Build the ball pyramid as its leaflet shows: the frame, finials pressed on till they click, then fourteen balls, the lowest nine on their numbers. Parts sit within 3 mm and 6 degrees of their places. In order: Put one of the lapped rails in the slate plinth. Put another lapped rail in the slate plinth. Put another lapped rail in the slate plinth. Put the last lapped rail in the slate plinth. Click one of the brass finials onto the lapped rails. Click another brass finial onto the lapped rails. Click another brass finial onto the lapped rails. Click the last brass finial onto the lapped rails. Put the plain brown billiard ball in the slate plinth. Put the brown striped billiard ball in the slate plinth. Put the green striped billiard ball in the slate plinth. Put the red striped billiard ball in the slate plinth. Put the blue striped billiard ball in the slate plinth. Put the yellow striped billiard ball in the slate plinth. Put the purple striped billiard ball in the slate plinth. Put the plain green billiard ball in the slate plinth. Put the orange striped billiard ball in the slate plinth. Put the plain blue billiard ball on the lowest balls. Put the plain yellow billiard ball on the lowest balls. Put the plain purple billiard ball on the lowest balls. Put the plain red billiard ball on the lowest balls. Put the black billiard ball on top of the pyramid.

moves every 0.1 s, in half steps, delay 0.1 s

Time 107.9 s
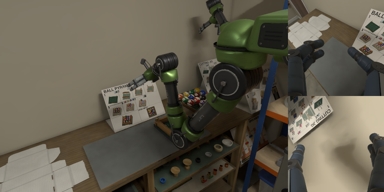C525 R624552626483582555402480499126t500425646i512574647m488574647e636554528 L479589468418555518534521592048t500533645i512468647m488469646e536636420

R469538493495482496500t500512500i500488500m500488500 L489456524517512495500
R447570489490468492500t500511500i500489500m500489500 L483422534527522491500
R432590483486458491500t500510499i500490499m500490499 L479398539532530488500
R423606478485450488500t500511500i500489500m500489500 L484378531534536489500
R421610473487448489500t500511500i500489500m500489500 L491370518531538490500
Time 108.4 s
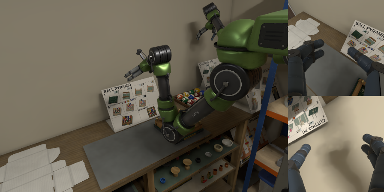C525 R614565624477586545403484480102t500440646i512559647m488559647e633560527 L477575475425555537547504588048t500533645i512468647m488468646e525629425

R421612465487446489500t500512500i500488500m500488500 L504364501528540493500
R425612460487446489500t500501500i500500499m500499500 L513364488524542494500
R427614456489446490500t500508500i500494500m500494500 L526366471517544495500
R430614453490446488500t500503500i500497500m500497500 L535372457512544496500
R431616449492446488500i500495500 L547380443505544498500
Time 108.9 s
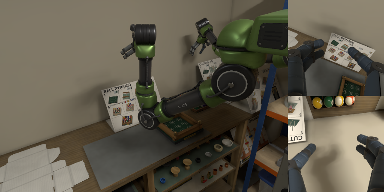C525 R598588617471592527416489447083t500450646i512550646m488549647e628577522 L478548476442549565569487571048t500533645i512468647m488468646e500609425

R435614444492446488500t500504500i500496500m500496500 L555388431501544498500
R439614441492444488500t500515498i500489499m500489499 L561402422496542500500
R444614439493444489500t500504500i500497500m500497500 L562416418491538501500
R449610436495446492500t500498500i500501500m500501500 L556438429491530501500
R455604438495450492500 L543458448491522501500
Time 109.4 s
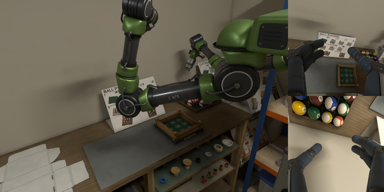C525 R582616603473596507448491415061t500461645i512540646m488540647e624594514 L491523460468550580589487544048t500533645i512468647m488468646e481584413

R466584449496460492500 L526478471
R478560462498470495500t500498500 L513490488
R489532479
R497514490
R501502496500498500500
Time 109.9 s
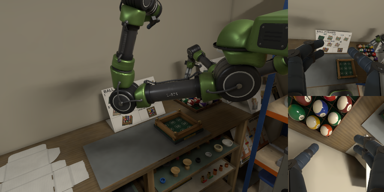C525 R575631594477597498470491405071t500455646i512543646m488543647e623605507 L495519455474553581592489538048t500533645i512468647m488468646e477575407

hold
hold
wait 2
R506500500 L504498500
R508500503 L506498500
hold
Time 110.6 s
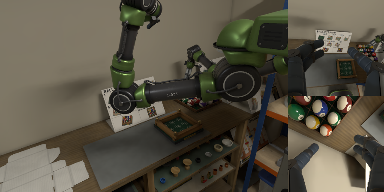C525 R575632593477597498470491405071t500455646i512543646m488543647e623605507 L495519455474553581592489538048t500533645i512468647m488468646e477575407

hold
hold
hold
B502495500
B506484500
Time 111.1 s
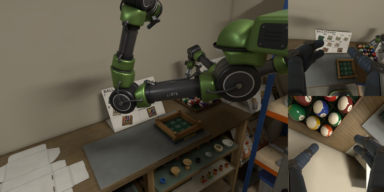C525 R576632594477597498470491405071t500455646i512543646m488543647e623605507 L496519455474553581592489538048t500533645i512468647m488468646e477575408

B512469500
B516457499
B518451499
B518451499
L500498494500500500500 B516458500
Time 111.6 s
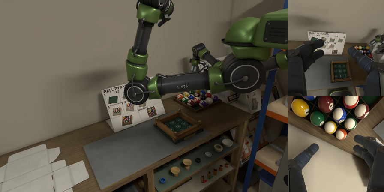C525 R591632611477597498470491405071t500455646i512543646m488543647e636604521 L511519473474553581592489537048t500533645i512468647m488468646e489575424

B512470500
B506485500
hold
L490500486
hold
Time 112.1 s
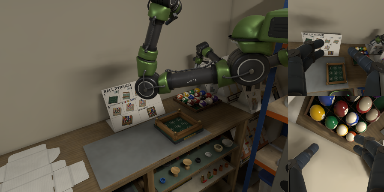C525 R597632619477597498470491405071t500455646i512543646m488543647e645605532 L517519481474553581592489537048t500533645i512468647m488468646e498575432

hold
hold
hold
hold
hold
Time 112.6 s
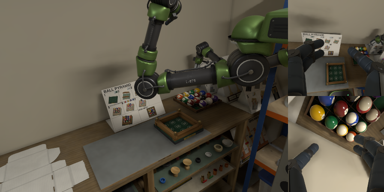C525 R598632620477597498470491405071t500455646i512543646m488543647e645605532 L518519482474553581592489537048t500533645i512468647m488468646e498575434

hold
hold
hold
R500522487507504494500t500502500i500498500m500498500
R499546474510506491500t500505500i500495500m500495500
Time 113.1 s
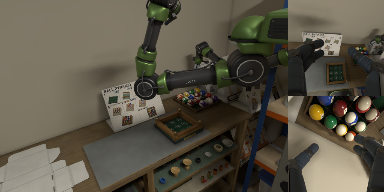C525 R597632619477597498470491405071t500455646i512543646m488543647e645605532 L517519481474553581592489537048t500533645i512468647m488468646e498575433

R512582455494506493500
R530608447474502501500t500505500i500495500m500495500
R534630455470500506500t500506500i500495500m500495500
R528636470476500506500t500502500i500498500m500498500
R516616485t500506499i500495499m500495499
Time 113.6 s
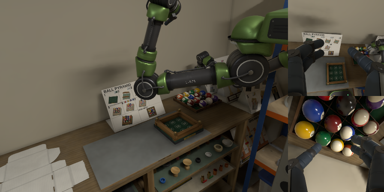C525 R601653610479597489467482407057t500462646i512537646m488537647e647614526 L517519480474553581592489537048t500533645i512468647m488468646e498575433

R507586492t500499500i500501500m500501500
R504546495i500501500m500501500
R503520497
R503504497
hold
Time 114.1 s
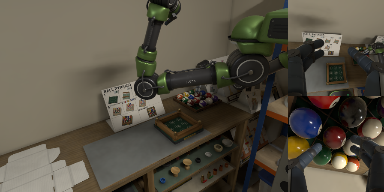C525 R602668609478596486467479408057t500462646i512537646m488537647e650617524 L517519481474553581592489537048t500533645i512468647m488468646e498575433

hold
hold
R503512499
R503524499
R503532499
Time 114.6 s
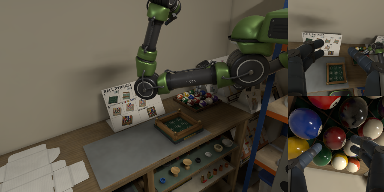C525 R602669608478597486467479408057t500462646i512537646m488537647e650617524 L517519481474553581592489537048t500533645i512468647m488468646e498575433

R503530499
R503520499
hold
hold
hold
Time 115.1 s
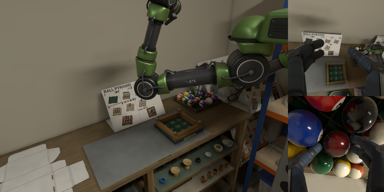C525 R602674609478597486467479408057t500462646i512537646m488537647e650617524 L517519481474553581592489537048t500533645i512468647m488468646e498575433

Rt500504500i500496500m500496500
R503498499500498500500t500505500i500495500m500495500
Rt500505500m500495500
Rt500505500i500495500m500495500
Rt500501500i500500501m500499500
Rt500511498i500493499m500492499
Rt500521494i500485497m500484497
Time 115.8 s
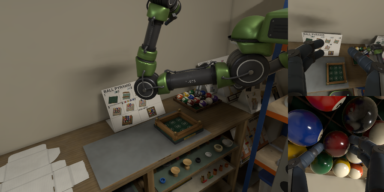C525 R602674609478597486468479408050t500466646i512533647m488533647e650617524 L517519481474553581592489537048t500533645i512468647m488468646e498575433

R503496499t500528490i500478494m500478494
R503472499t500526491m500478494
R503442499t500526491i500477494m500476494
R501408496m500476493
R500388489500498500500
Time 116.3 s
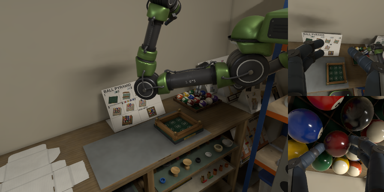C525 R602672609478597486468479408046t500470645i512532647m488533647e650617524 L517519481474553581592489537048t500533645i512468647m488468646e498575433

R487396461498492499500
R475420429497484497500
R463456399495476496500
R459478385495472496500
R456494377495472496500
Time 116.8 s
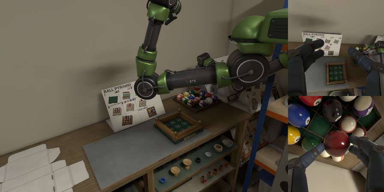C525 R598651598481597484475479405046t500469645i512532647m488533647e648620520 L517519481474553581592489537048t500533645i512468647m488468646e498575433

R454498376495472496500
R454500376495472496500
R456500377493472495500
R456500377495472496500
R455498379495470496500
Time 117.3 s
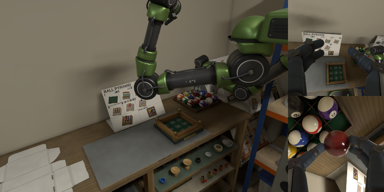C525 R588651571488597477495477403046t500469645i512532647m488533647e645628507 L517519481474553581592489537048t500533645i512468647m488468646e498575433

R456500377496470494500
R455498379496472494500
R455498379496472494500
R455498379495472496500
R456498377495472496500t500525492
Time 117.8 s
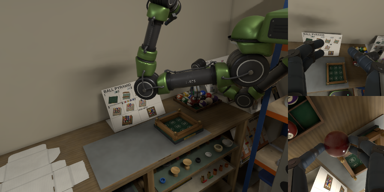C525 R577651544498596473515474405046t500469645i512532647m488533647e642633495 L517519481474553581592489537048t500533645i512468647m488468646e498575433

R456498377498472495500
R456498377498472495500
R455500379498472495500
R455502379498472495500
R456508383498474495500
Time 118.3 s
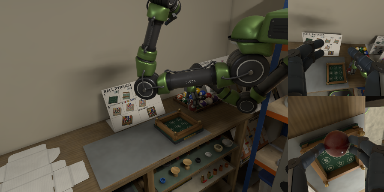C525 R567651517508596472534471411046t500469645i512532647m488533647e638634484 L517519481474553581592489537048t500533645i512468647m488468646e498575434

R465536404498478495500
R478564432499484497500
R490574464
R499562487
R501536496
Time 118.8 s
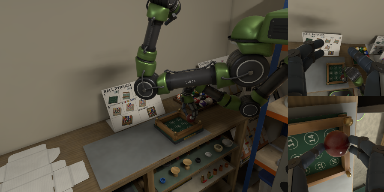C525 R560660498516595474547469417046t500469645i512532647m488533647e637635476 L517519481474553581592489537048t500533645i512468647m488468646e498575434

hold
hold
R503498499
hold
hold
